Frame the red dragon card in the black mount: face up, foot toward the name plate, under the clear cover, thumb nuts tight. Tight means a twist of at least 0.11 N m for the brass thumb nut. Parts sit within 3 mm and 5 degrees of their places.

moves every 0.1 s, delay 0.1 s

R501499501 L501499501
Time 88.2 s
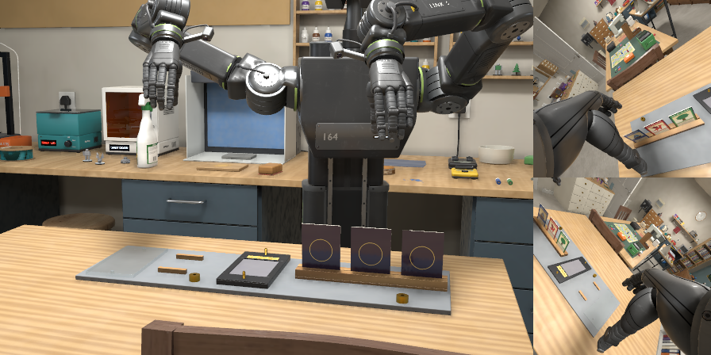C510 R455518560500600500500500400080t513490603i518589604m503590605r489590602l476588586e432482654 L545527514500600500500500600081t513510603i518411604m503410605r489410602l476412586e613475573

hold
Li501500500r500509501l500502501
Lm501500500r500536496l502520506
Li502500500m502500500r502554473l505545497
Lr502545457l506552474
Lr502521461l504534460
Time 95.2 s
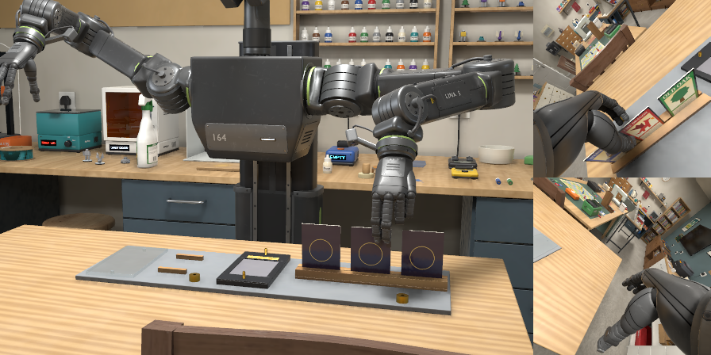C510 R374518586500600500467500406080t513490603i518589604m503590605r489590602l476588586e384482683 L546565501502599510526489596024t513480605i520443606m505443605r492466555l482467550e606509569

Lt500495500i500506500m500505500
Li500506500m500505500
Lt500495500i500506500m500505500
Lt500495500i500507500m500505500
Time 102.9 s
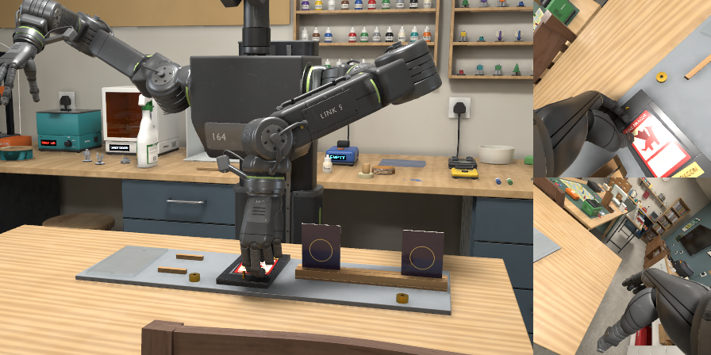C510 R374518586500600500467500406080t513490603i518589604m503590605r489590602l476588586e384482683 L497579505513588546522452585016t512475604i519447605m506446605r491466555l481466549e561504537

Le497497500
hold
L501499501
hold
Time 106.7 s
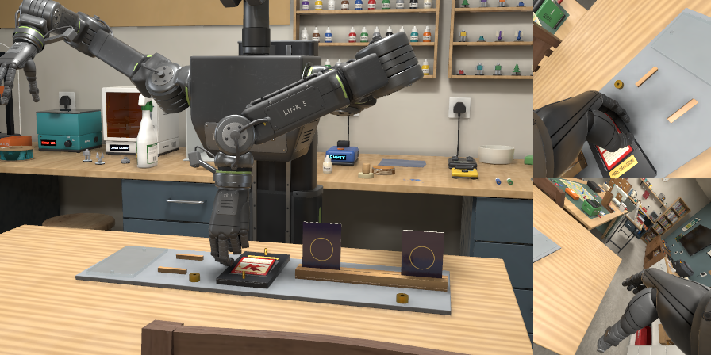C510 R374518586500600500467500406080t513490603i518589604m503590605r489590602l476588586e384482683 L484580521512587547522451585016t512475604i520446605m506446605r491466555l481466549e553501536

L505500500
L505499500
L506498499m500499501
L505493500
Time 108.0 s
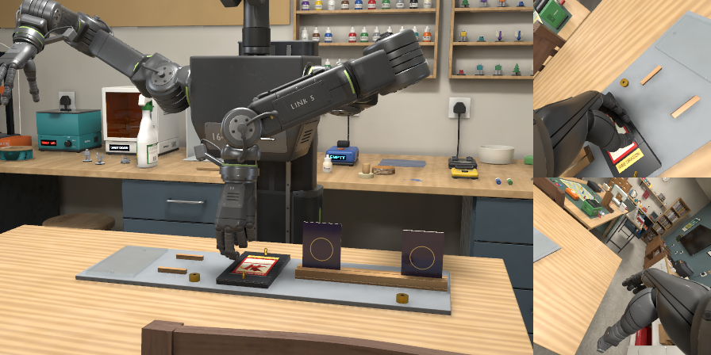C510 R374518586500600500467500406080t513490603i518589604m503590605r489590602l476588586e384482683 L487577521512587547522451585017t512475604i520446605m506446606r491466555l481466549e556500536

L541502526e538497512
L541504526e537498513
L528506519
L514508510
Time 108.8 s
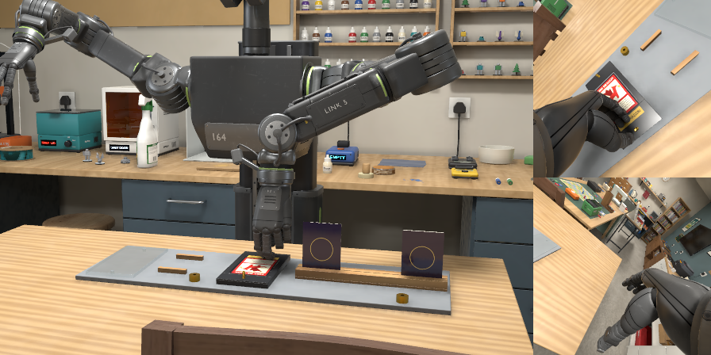C510 R374518586500600500467500406080t513490603i518589604m503590605r489590602l476588586e384482683 L501580530513588547522452585016t512475604i520447605m506446605r491466555l481466549e570500541

L499500497
L498499497
L499493499
L500488500
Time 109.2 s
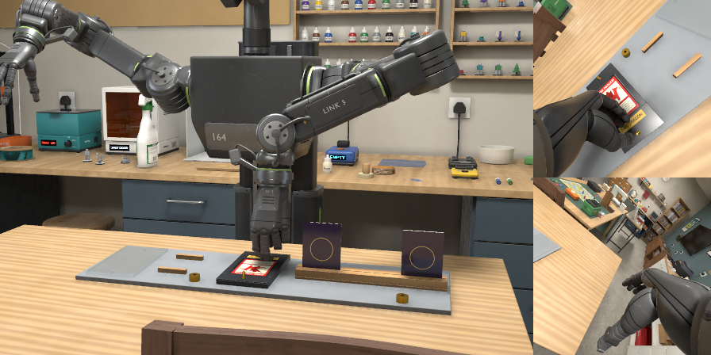C510 R374518586500600500467500406080t513490603i518589604m503590605r489590602l476588586e384482683 L500580528513588547522452585016t512475604i520447605m506446606r491466555l481466549e569500540

L501489501
hold
hold
L501499500
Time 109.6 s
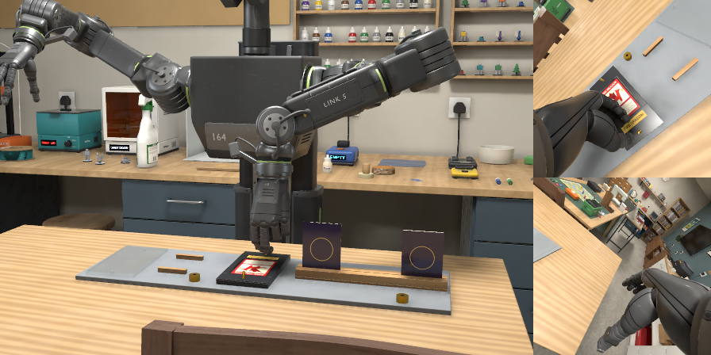C510 R374518586500600500467500406080t513490603i518589604m503590605r489590602l476588586e384482683 L500577528513588547522452585016t512475604i520447605m506446606r491466555l481466549e570498541

hold
L501497501t500503500i500497500m500497500
L500487504t500507500i500493500m500493500
L497477507500502501500t500502500i500497500m500498500
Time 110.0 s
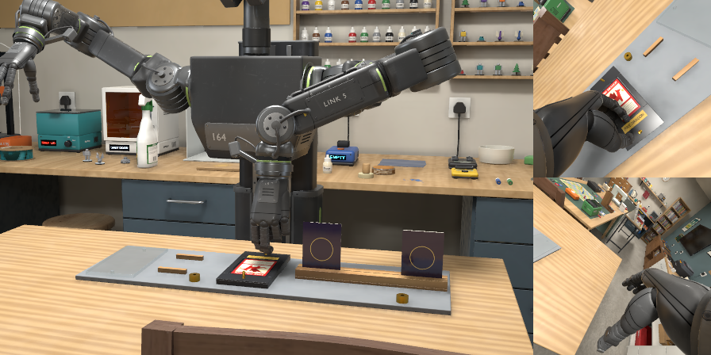C510 R374518586500600500467500406080t513490603i518589604m503590605r489590602l476588586e384482683 L500576528513588547522452585019t512476604i520445605m506445606r491466555l481466549e570498541

L486477507498510503500t500506500i500494500m500494500
L474485505496519506500t500510500i500491500m500491500
L463494503495526508500t500515500i500485500m500485500e480498493
L459498501495529509500t500518500i500483500m500483500e477500492
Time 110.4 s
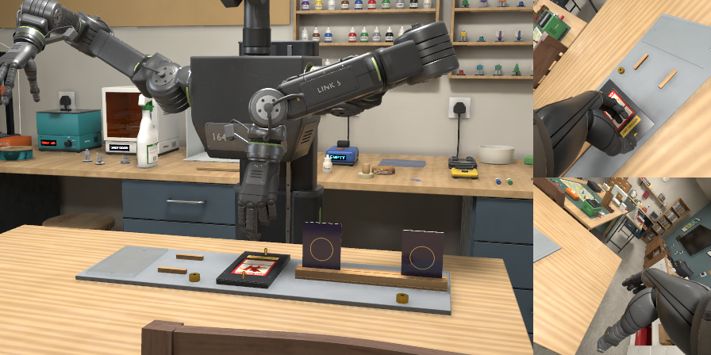C510 R374518586500600500467500406080t513490603i518589604m503590605r489590602l476588586e384482683 L494569530515590542537455582037t512485605i520436605m506436606r491466555l481466549e569496541

L457499500494530510500t500518500i500482500m500482500
L457500501494530511500t501517499i499486500m500483500
L457500501494530511500t501512498
L457500501494530510500i500494499
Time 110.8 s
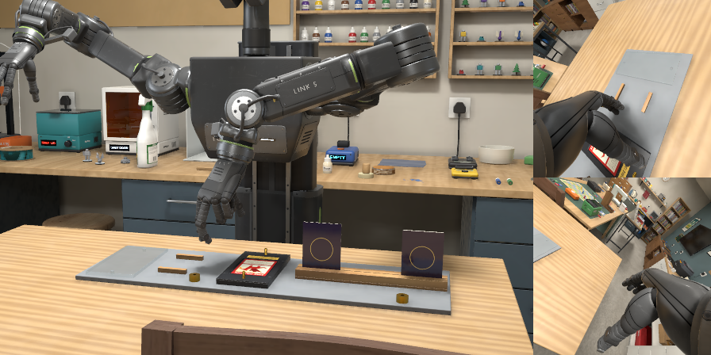C510 R374518586500600500467500406080t513490603i518589604m503590605r489590602l476588586e384482683 L479569530518594530569466564080t513507604i520415605m506414606r491466555l481466549e560497538

L457500500494530510500i500497499
L458501501494530511500t500501500e473514493
L458501500494529511500e473516494
L458501500494529511500e473517495
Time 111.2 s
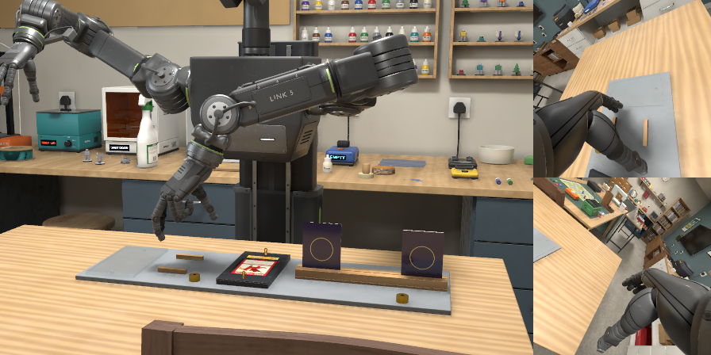C510 R374518586500600500467500406080t513490603i518589604m503590605r489590602l476588586e384482683 L463570530515597517591479536081t513511603i520412605m506411606r491466555l481466549e551501535

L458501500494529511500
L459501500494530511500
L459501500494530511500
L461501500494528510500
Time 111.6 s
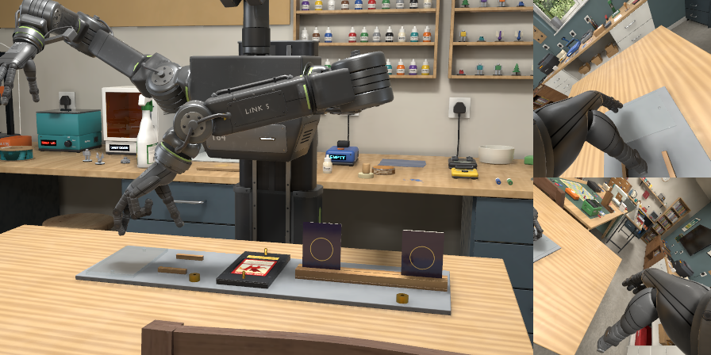C510 R374518586500600500467500406080t513490603i518589604m503590605r489590602l476588586e384482683 L447570529507600506600493501081t513511603i520411604m506411606r491466555l481466549e541508534

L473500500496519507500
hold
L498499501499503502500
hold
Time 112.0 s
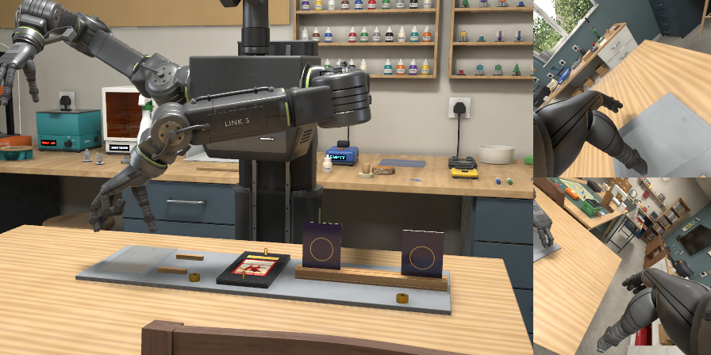C510 R374518586500600500467500406080t513490603i518589604m503590605r489590602l476588586e384482683 L438570529501600501598499480081t513511603i520411604m506411606r491466555l481466549e533515534

hold
L509510503
L517520506499500501500
L523527509499501501500e521511499
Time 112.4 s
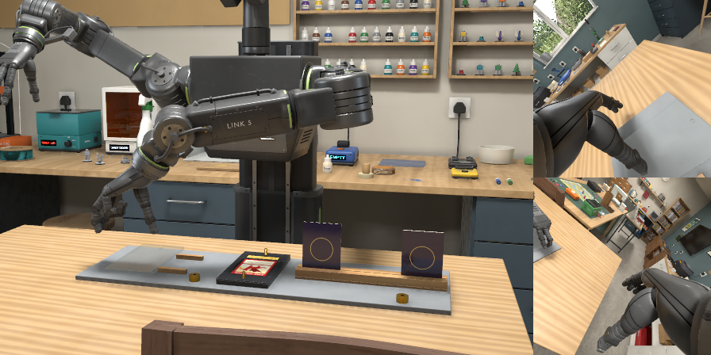C510 R374518586500600500467500406080t513490603i518589604m503590605r489590602l476588586e384482683 L439572530500600500598500479081t513511603i520411604m506411606r491466555l481466549e533516534

L523526509500501502500e518508499
L516521507e512508500
L508515504
L503511501
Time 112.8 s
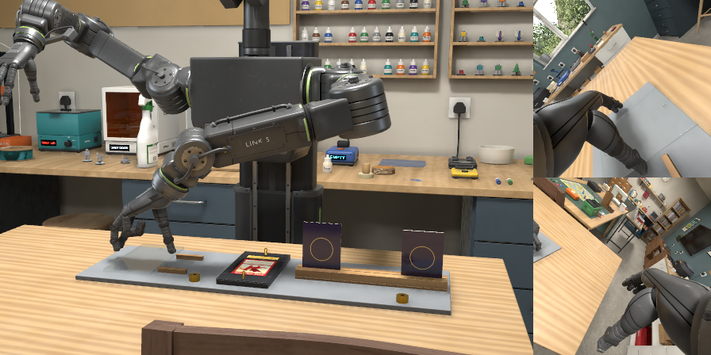C510 R374518586500600500467500406080t513490603i518589604m503590605r489590602l476588586e384482683 L446581532498600500598502478081t513511603i520411604m506411606r491466555l481466549e540519534

L501510500
hold
L501503501
hold
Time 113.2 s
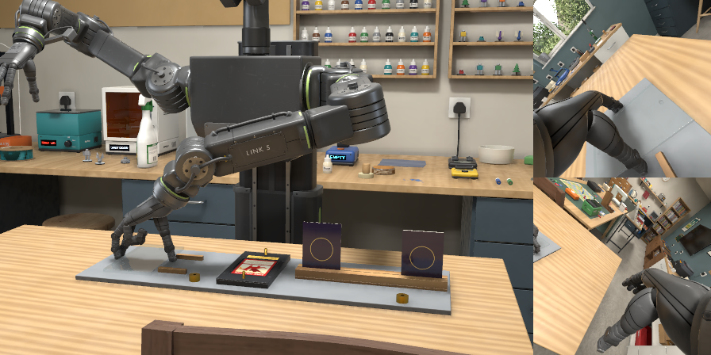C510 R374518586500600500467500406080t513490603i518589604m503590605r489590602l476588586e384482683 L446584532498600500598502478081t513511603i520411604m506411606r491466555l481466549e540521534

Lt500495501i500505501m500504499l501501501
Li500505501
Lm500505500
Lt500493502i500499500m500500501
Lt500488503i500501500m500501501r500500498l500500498
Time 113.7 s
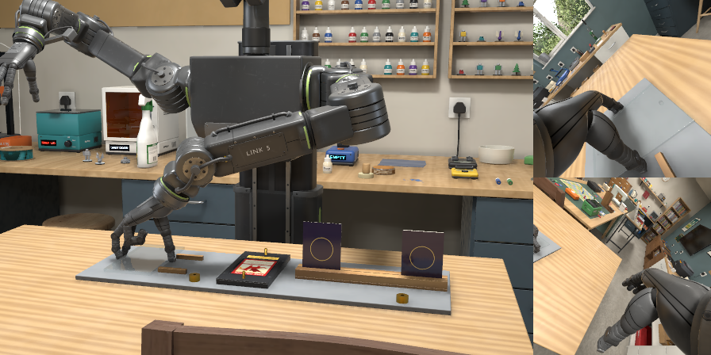C510 R374518586500600500467500406080t513490603i518589604m503590605r489590602l476588586e384482683 L446584532498600500598502478081t513510603i520415606m506414605r491466556l482467550e540521534

hold
L499500505i500504501m500503500r500500497
L496500512t500491502l501500498
L495500522
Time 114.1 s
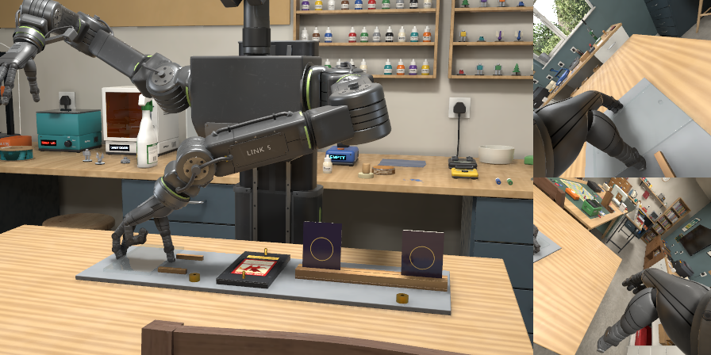C510 R374518586500600500467500406080t513490603i518589604m503590605r489590602l476588586e384482683 L446584532498600500598502478081t513507604i520413605m506413605r492466554l482467548e540521534

L498500529500501500500t501492502i500505502r500500498l501500498
L503500535
L508500538500502500500e503489499
Re499501499 L510500540500502500500t502491502r500499498l500499499
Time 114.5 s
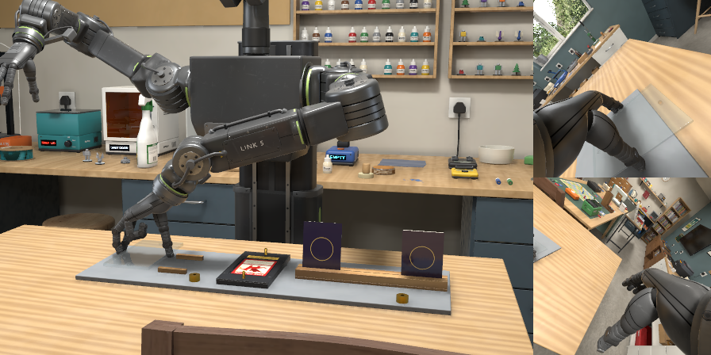C510 R374518586500600500467500406080t513490603i518589604m503590605r489590602l476588586e384482683 L445584541498600500597502478081t512507604i520414605m506413605r492466551l483467546e539519534

L511501541500502500500
L509500534t501495501i500502500m500502500r500500499
L507500521t499500500i500499500m500500501r500501501l500501501
L503500508501501500500t499501500m500499500
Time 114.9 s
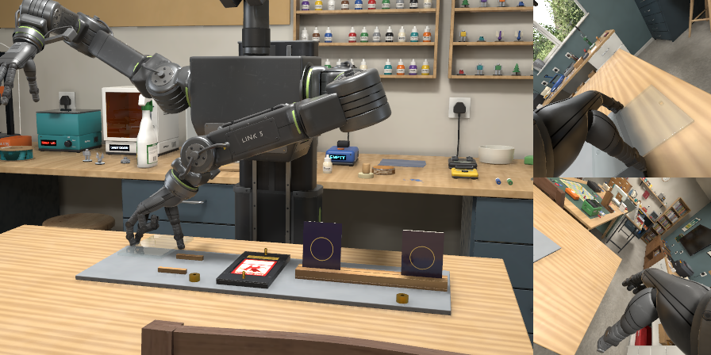C510 R374518586500600500467500406080t513490603i518589604m503590605r489590602l476588586e384482683 L448584555498600499597502476081t513508604i520414605m506413605r492465550l482466545e540515534

Lt499501500i500498499m500498500
Lt500501500m500498500
Lm500498500
L502501501498500500500
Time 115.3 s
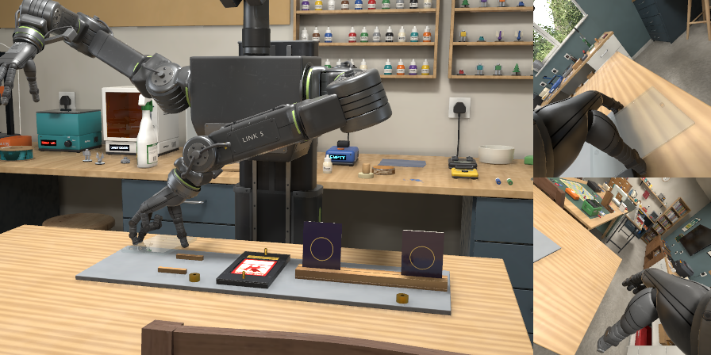C510 R374518586500600500467500406080t513490603i518589604m503590605r489590602l476588586e384482683 L449584557498600500597502475081t512510603i520414605m506411605r492467551l482467546e540516534

L502504501495500501500i500497499
L502505501494500502500t501495501i500498499m500505500r500500505l500500504
hold
Lm500505500
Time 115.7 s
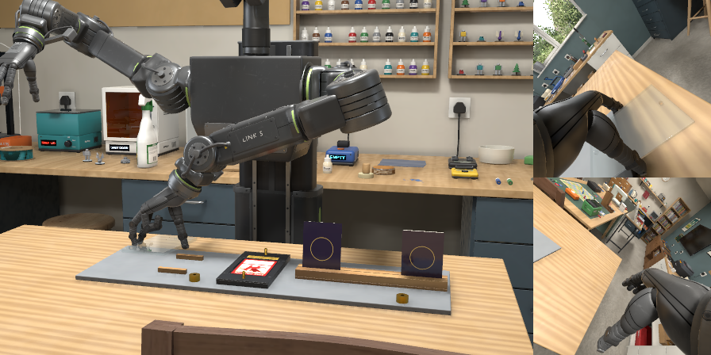C510 R374518586500600500467500406080t513490603i518589604m503590605r489590602l476588586e384482683 L449585557497600496597502475081t512510603i520413605m506411605r492467552l482467547e540516534

L501501501499500500500t500492502i500502501m500500501r500499500
Lt500489503i500504502m500502501r500500498l501500498
hold
L501499501r500500497
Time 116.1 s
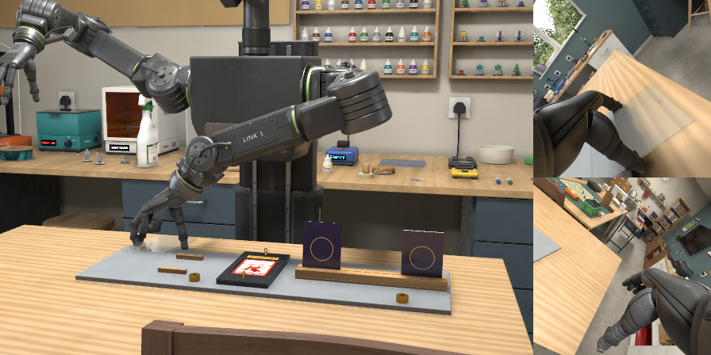C510 R374518586500600500467500406080t513490603i518589604m503590605r489590602l476588586e384482683 L449585557496600494597502475081t512509603i520413605m506413606r492466555l482467550e540516534

L501498501l500500498
L501495501
L501491500r500500498l500500498
L501486500
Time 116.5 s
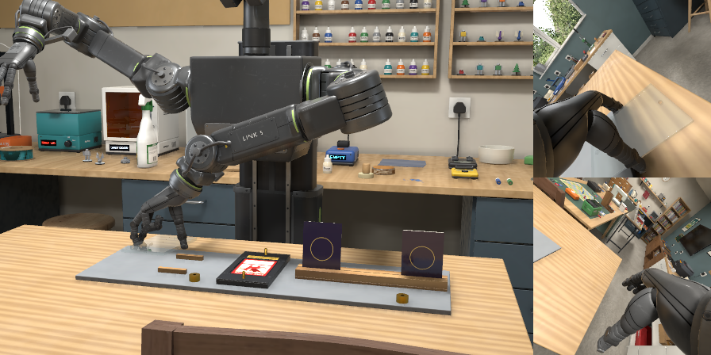C510 R374518586500600500467500406080t513490603i518589604m503590605r489590602l476588586e384482683 L449585557497600494597502475081t512508604i520413605m506413606r492466552l482467547e540516534

L501481501
L501482501t501491502r500499498l500499499
hold
hold
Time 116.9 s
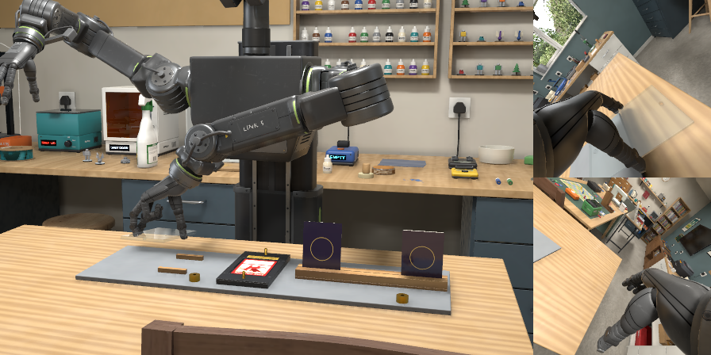C510 R374518586500600500467500406080t513490603i518589604m503590605r489590602l476588586e384482683 L449579557497600494597502475081t512508604i520413605m506413606r492466550l482467545e541513534

hold
L501499501
hold
L509498494501500500500
L524495481502500499500
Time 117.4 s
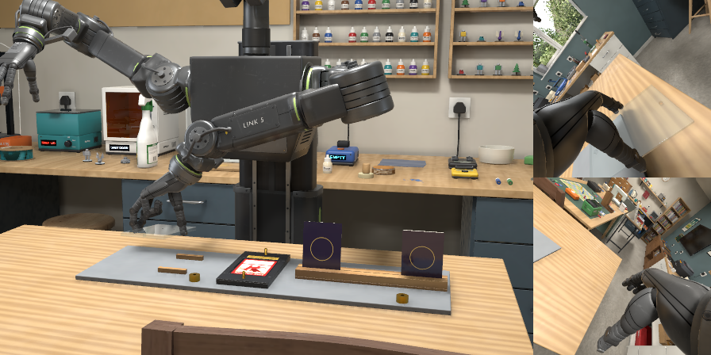C510 R374518586500600500467500406080t513490603i518589604m503590605r489590602l476588586e384482683 L449578557497600494597502475081t512508604i520413605m506413606r492465549l482466545e541512534

L537493470503499499500
L543493465503499499500
L544493463503499500500
L544494462503500499500
